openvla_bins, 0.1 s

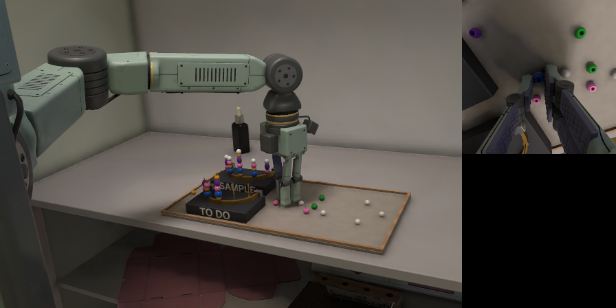R 111 81 1012, 8 95 32, 57 22 -79, 14. Base. Camera 431, -8 -95 -32

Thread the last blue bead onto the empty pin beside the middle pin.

128 125 127 128 128 128 23 128 128 128
